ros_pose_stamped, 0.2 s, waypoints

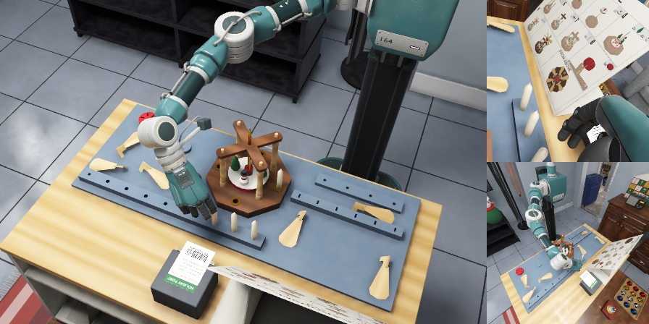R 676 -289 927, -18 14 -97, 64 77 -1, 25, tips 15 26 125, 24 67 126, 6 67 125, -10 41 66, -21 39 59. Base. Camera 1282 65 1948, -58 -25 -78, -40 92 1
pose: {position: {x: 0.6762, y: -0.2887, z: 0.9270}, orientation: {x: -0.338, y: -0.934, z: -0.034, w: 0.111}}
gripper: {position: 0.0254}
thumb: {thumb_x: 0.0153, thumb_y: 0.0264, thumb_z: 0.1247}
index: {index_x: 0.0237, index_y: 0.0669, index_z: 0.1256}
middle: {middle_x: 0.0060, middle_y: 0.0668, middle_z: 0.1254}
ring: {ring_x: -0.0097, ring_y: 0.0407, ring_z: 0.0663}
little: {little_x: -0.0214, little_y: 0.0387, little_z: 0.0595}
base: {forward: 0.0000, left: 0.0000, turn_left: 0.000}

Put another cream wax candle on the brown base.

pose: {position: {x: 0.6632, y: -0.2795, z: 0.9031}, orientation: {x: -0.338, y: -0.934, z: -0.032, w: 0.109}}
gripper: {position: 0.0255}
thumb: {thumb_x: 0.0154, thumb_y: 0.0264, thumb_z: 0.1248}
index: {index_x: 0.0236, index_y: 0.0668, index_z: 0.1256}
middle: {middle_x: 0.0060, middle_y: 0.0666, middle_z: 0.1253}
ring: {ring_x: -0.0097, ring_y: 0.0408, ring_z: 0.0663}
little: {little_x: -0.0212, little_y: 0.0387, little_z: 0.0595}
base: {forward: -0.0001, left: 0.0001, turn_left: 0.000}
